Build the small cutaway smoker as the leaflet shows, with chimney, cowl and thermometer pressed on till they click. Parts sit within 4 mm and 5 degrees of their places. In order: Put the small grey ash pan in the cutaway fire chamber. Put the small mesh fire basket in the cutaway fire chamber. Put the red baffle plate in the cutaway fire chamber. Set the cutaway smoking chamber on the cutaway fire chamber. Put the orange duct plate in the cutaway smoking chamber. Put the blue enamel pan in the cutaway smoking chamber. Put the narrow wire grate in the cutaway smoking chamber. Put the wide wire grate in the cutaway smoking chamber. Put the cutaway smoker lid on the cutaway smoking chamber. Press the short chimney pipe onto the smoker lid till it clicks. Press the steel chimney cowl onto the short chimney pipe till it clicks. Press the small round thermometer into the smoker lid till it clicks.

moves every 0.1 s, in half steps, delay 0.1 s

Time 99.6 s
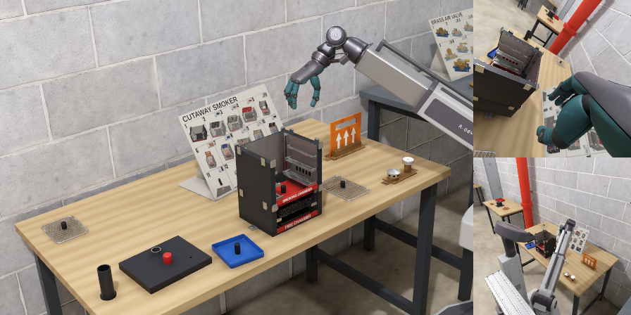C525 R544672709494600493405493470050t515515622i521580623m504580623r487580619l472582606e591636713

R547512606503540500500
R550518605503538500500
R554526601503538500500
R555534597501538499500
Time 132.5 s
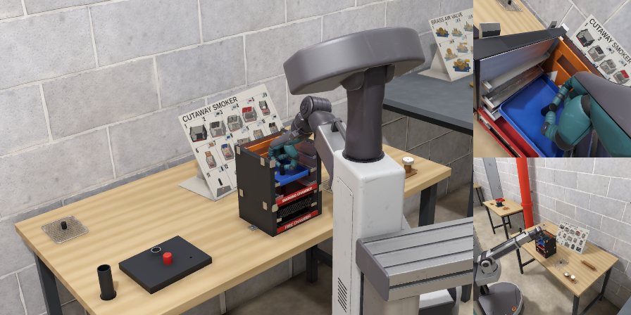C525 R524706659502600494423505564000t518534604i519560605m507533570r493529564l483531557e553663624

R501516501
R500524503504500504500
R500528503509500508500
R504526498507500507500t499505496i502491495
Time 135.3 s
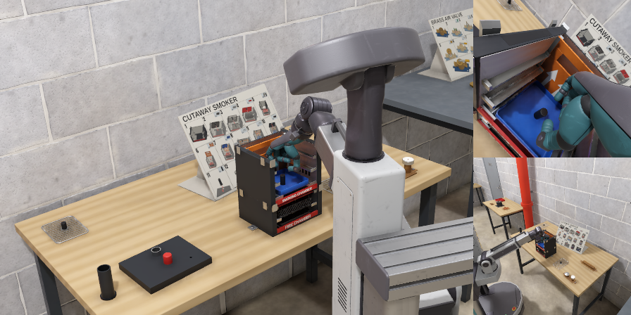C525 R524704659502600495423505564019t517521605i517574605m506536587r491531578l482532569e553661624

R501388501
R501390501
R501400501
R501422501
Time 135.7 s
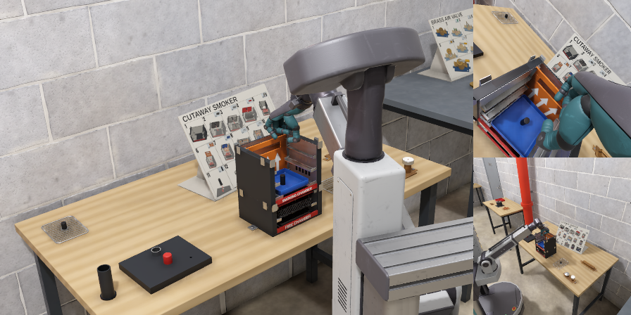C525 R524681659502600495423505564019t517521605i517574605m506536587r491531579l482532570e552641625

R501452501
hold
hold
hold
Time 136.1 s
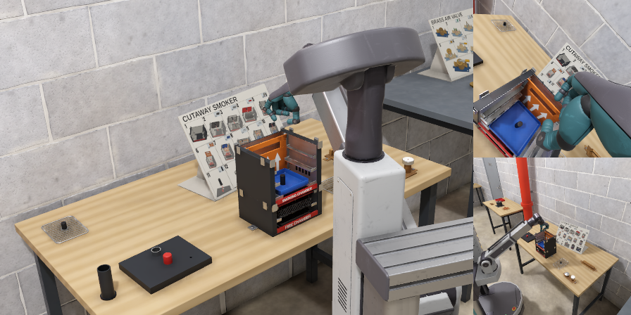C525 R524669659502600495423505564019t517521605i517574605m506536587r491531579l482532570e552631626

hold
hold
B505505506
B513513516
R496502504 B522523527
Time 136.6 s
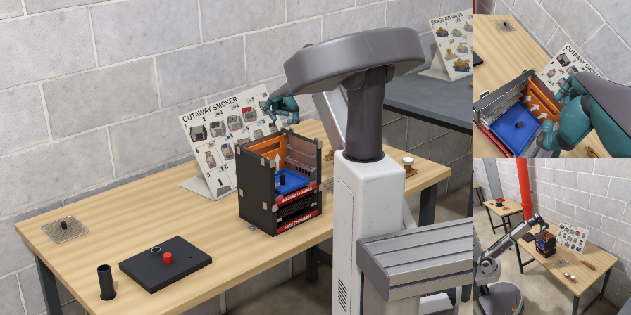C525 R523669659502600495423505564019t517521605i517574605m506536587r491531579l482532570e551631626

B530531537
B536538545
B541544553
B543548557
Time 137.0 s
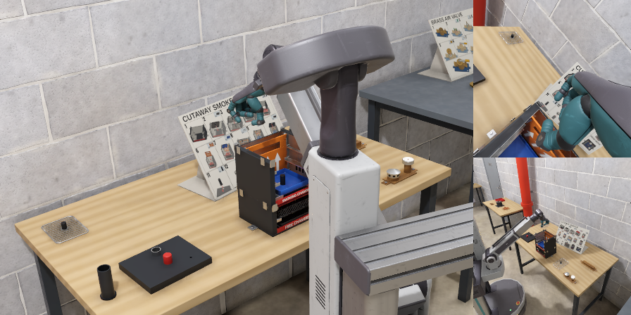C525 R493669660502600495417505556019t517521605i517574605m506536587r491531579l482532570e524631630

B544549558
B544548556
B541545553
B537540547
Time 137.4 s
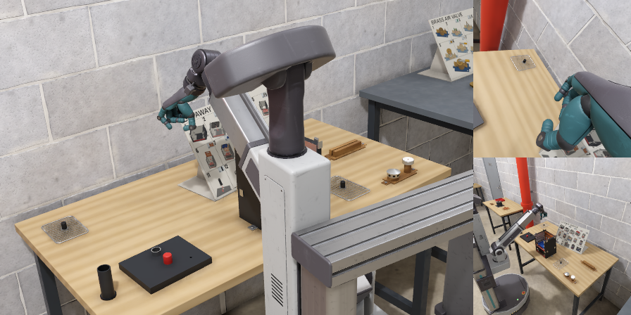C525 R443669655503600495409505541019t517521605i517574605m506536587r491531579l482532570e479631630

R503498500 B530532539
B523524529
B514514518
hold
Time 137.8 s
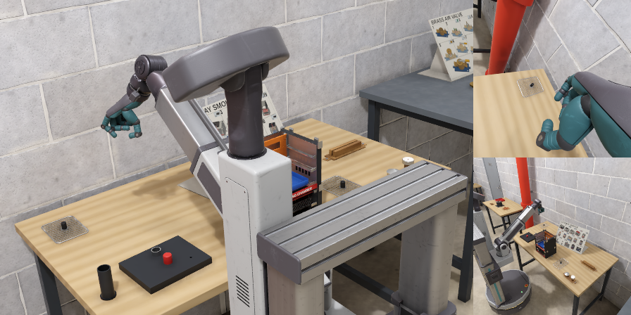C525 R409670646504600496405505530019t517521605i517574605m506536587r491531579l482532570e448631626

hold
hold
hold
hold
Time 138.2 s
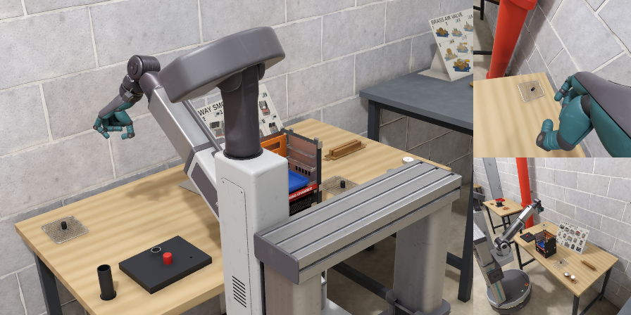C525 R407669645504600496404505529019t517521605i517574605m506536587r491531579l482532570e445631626

hold
hold
R483500509500496500500
R461500516500490500500
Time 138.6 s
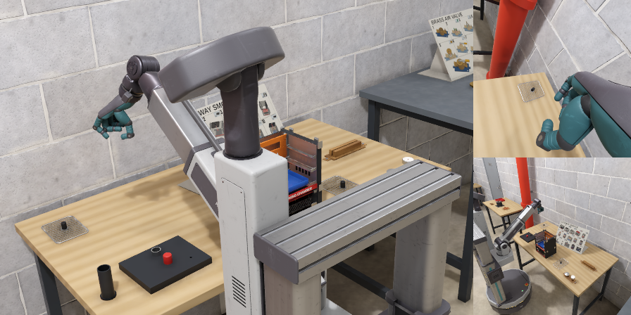C525 R406669645504600496404505529019t517521605i517574605m506536587r491531579l482532570e445631625

R435506524500484500500
R416514529501480501500
R405530532501478501500
R405546530501478501500
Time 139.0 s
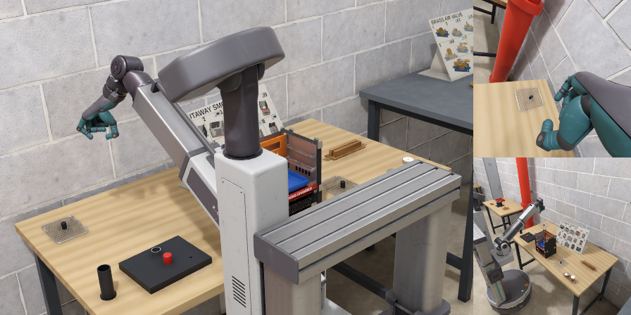C525 R392671650504600497402505517019t517521605i517574605m506536587r491531579l482532570e434631632

R415566525501480501500
R427582520503482503500
R440596515503484503500
R451604512501488501500
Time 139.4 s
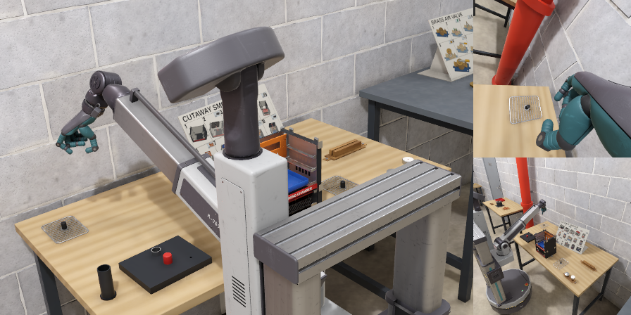C525 R375686654504600498400505503019t517521605i517574605m506536587r491531579l482532570e418641640

R457606512501490501500
R458604510501490501500
R458604510501490501500
R459604509501490501500
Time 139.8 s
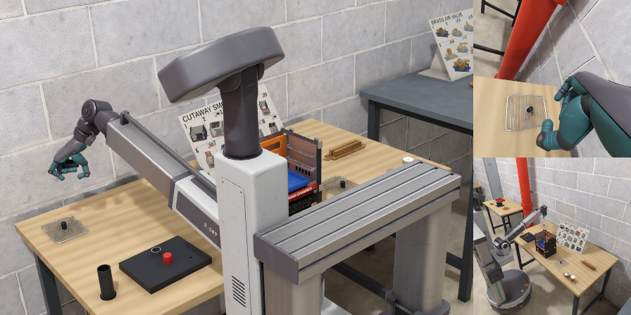C525 R365708656504600500400504495019t517521605i517574605m506536587r491531579l482532570e409660644

R459602509501490501500
R461598507500492500500
R469578507500494500500
R478556504500494503500
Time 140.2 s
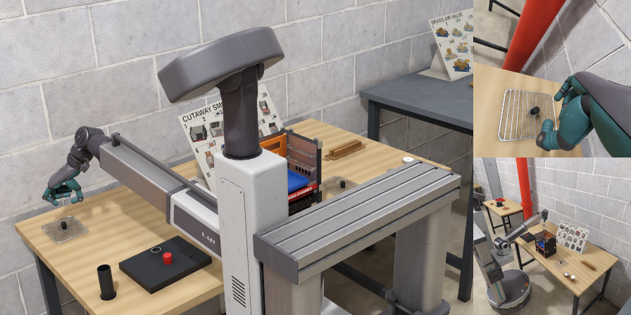C525 R357729658505600500401505489019t517521605i517574605m506536587r491531579l482532570e400678647

R490528502
R497510500
hold
hold
hold
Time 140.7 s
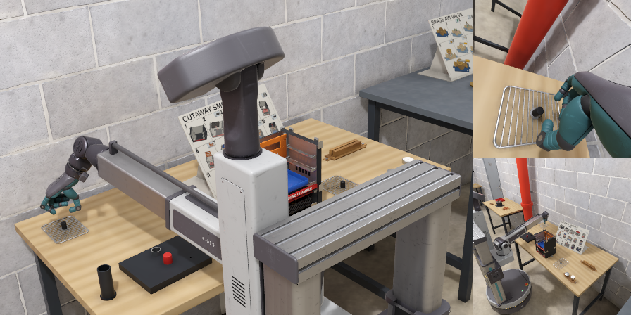C525 R355734658503600500401503487019t517521605i517574605m506536587r491531579l482532570e398685648

hold
hold
R501498501
hold
R501498501
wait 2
R498512496t500503499i500497500
R495526490501500499500t500505499i500495500
R497536492
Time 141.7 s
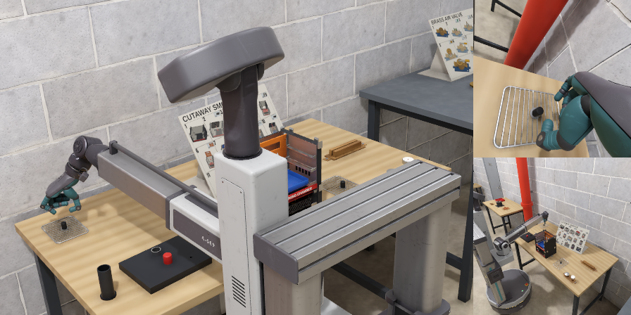C525 R355735658503600500401503487018t517522605i517574605m506536587r491531579l482532570e398686647

R500538497t501504500i501495500
R501536501i501495500
R501528501t500502500i500495500
R501516501t500502500i500495500
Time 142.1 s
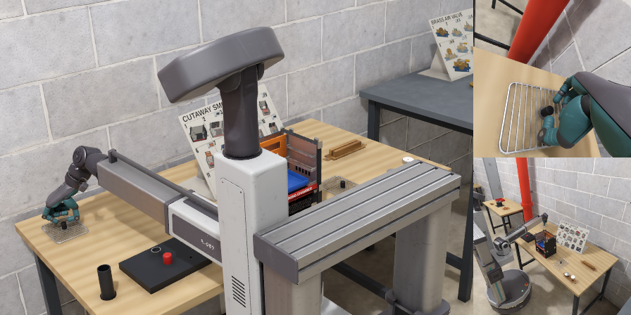C525 R354742656504600501401504487010t518527604i518568605m506536586r491531579l482532570e397692646

Rt500503500i501495499
Rt500503500i501495499
Rt500503500i501495499
Rt500503500i500495499
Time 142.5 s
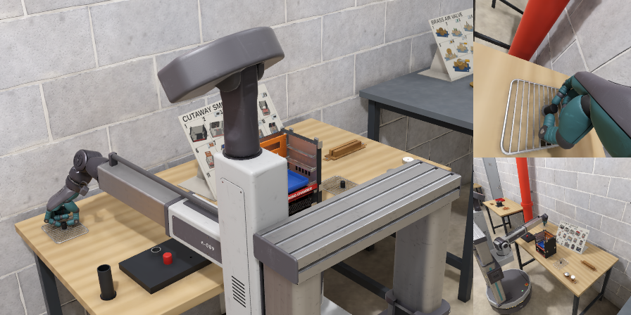C525 R354745656504600501401504487004t518530604i519562605m506536586r491531579l482532570e397694646

Ri500500499
Rt500501498i500498498m500500499r500500499
Rt500504497i501495497m501499496r500499496l501500497
Rt501506497i502492496m501498496l502499496
Rm500498496r500499496
Rt500506497i501492496m500498496r500499496l501499496
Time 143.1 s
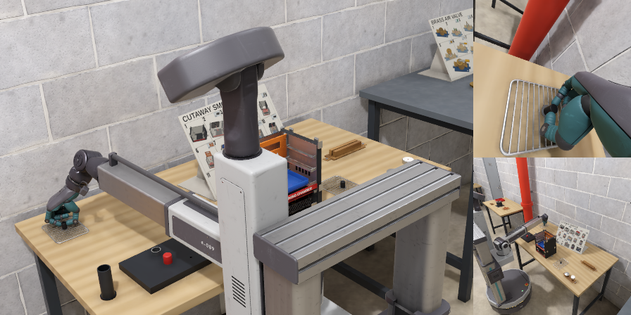C525 R354745656504600501401504487000t518533604i519559604m507535583r492531576l483532568e397694646

Rm500499496r500499496l501499496
Rm500499496r500499496l501499496
Rm500499496r500499496l501500496
R500496500m500499496r500499496l501500497
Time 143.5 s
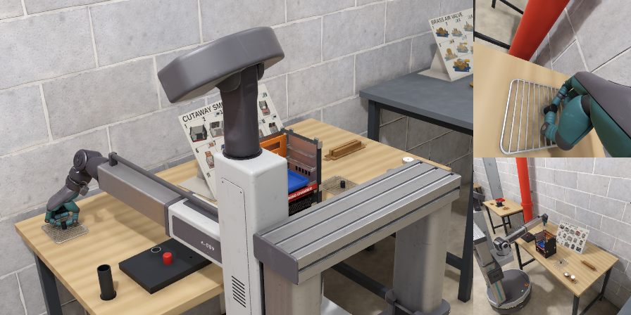C525 R354744656504600501401504487000t518534604i519560604m507533579r492529572l483530563e397694646

R501482501m500499496r500499496l500500498
R504464501m500499496r500499496l500500498
R513442501499510499500
R524424500499522499500m500500497r500500496l500501499
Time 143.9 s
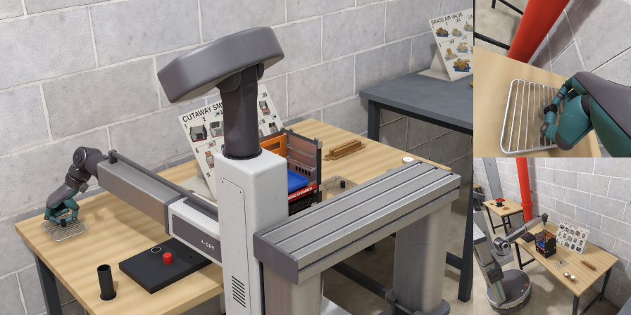C525 R354741656504600501401504487000t518534604i519560604m507532574r492528568l483530559e397691646

R537426501500530500500
R545434501500536500500
R550442502500538500500
R552442502500540500500
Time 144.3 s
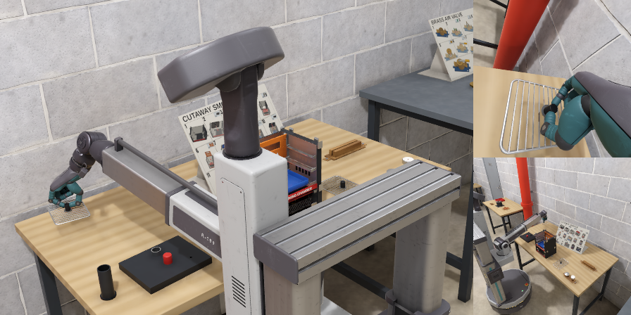C525 R361727656505600500400505507000t518534604i519560604m507532571r492528565l483531557e404679641

R555442502500540500500
R557444500500540500500
R559444500500538500500
R564442499499538499500
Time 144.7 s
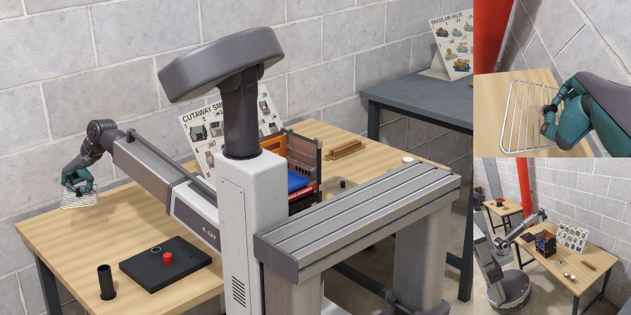C525 R372715656504600499406504535000t518534604i519560604m507532571r492528565l483531557e415669634

R565444497500538497500
R566442498500540497500
R569442496499540499500
R571444494500538500500
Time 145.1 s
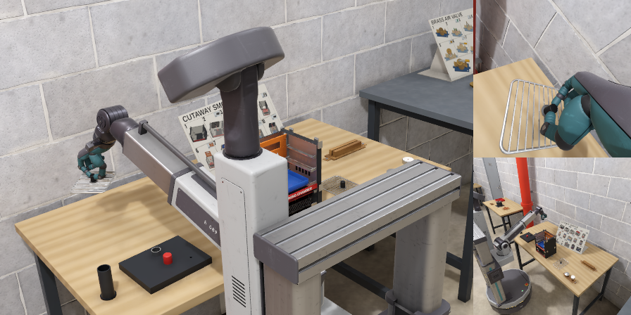C525 R385703656504600497420505560000t518534604i519560604m507532571r492528565l483531557e424659626

R573444491501538499500
R575442490500540497500
R576442488499538499500
R577444487499538499500
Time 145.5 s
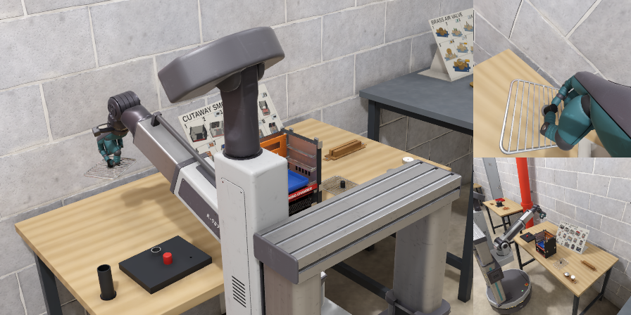C525 R400691654503600496440505580000t518534604i519560604m507532571r492528565l483531557e434650619

R580444484499538499500
R580444481499540499500
R578446480499538499500
R574448478497534497500
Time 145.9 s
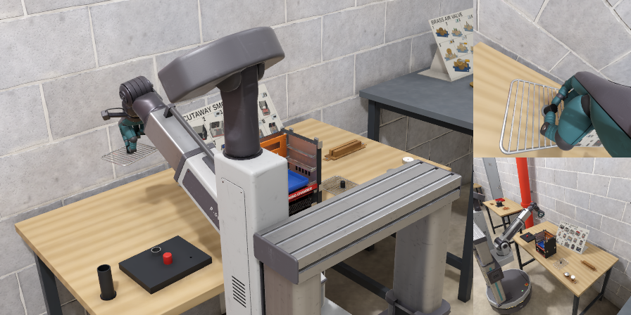C525 R416679650501600495464505593000t518534604i519560604m507532571r492528565l483531557e444640612

R560458482497528497500
R542470487500520497500
R522486493500510497500
hold
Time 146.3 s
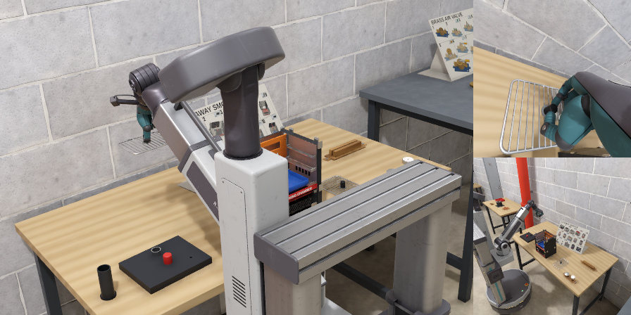C525 R429670645501600494485506599000t518534604i519560604m507532571r492528565l483531557e450633606

R500500503
hold
hold
hold
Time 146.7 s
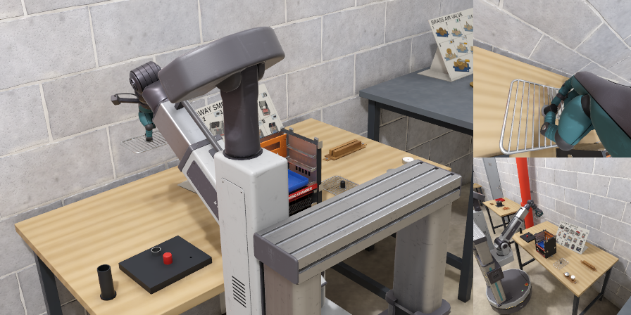C525 R430670645502600494486506599000t518534604i519560604m507532571r492528565l483531557e450632606

hold
R499502504
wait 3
B499498500
B496493500
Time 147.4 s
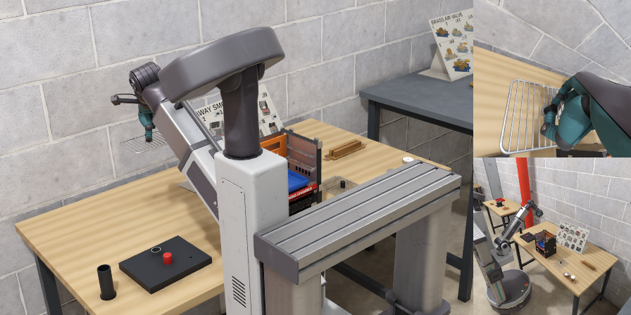C525 R430670645502600494486506599000t518534604i519560604m507532571r492528565l483531557e450633606

B491485500
B486476500
B482468500
B479462500
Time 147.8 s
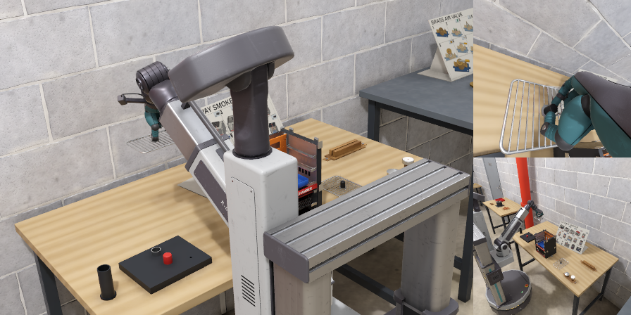C525 R436670646502600494486506599000t518534604i519560604m507532571r492528565l483531557e457633607

B475456500
B472451501
B469446501
B468443500
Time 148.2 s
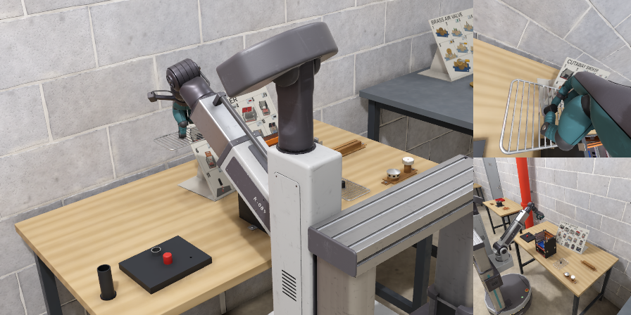C525 R456670649502600494486506599000t518534604i519560604m507532571r492528565l483531557e477633610

B468442500
B468442500
B468444501
B469446501
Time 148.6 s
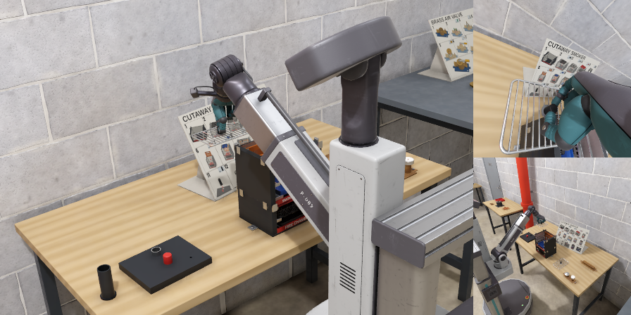C525 R484670652502600494486506599000t518534604i519560604m507532571r492528565l483531557e504633613

B470448500
B473453500
B477459500
B481465500
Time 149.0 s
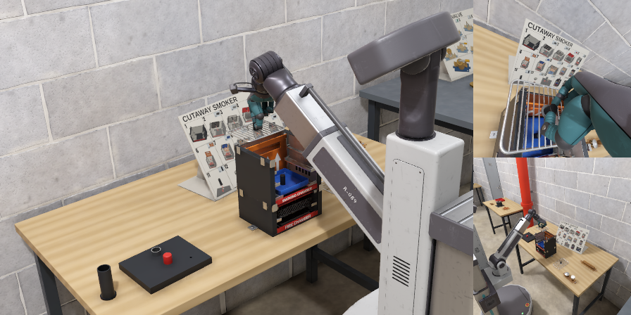C525 R508670655502600494486506599000t518534604i519560604m507532571r492528565l483531557e529633616

B484473500
B489481500
B494489500
hold
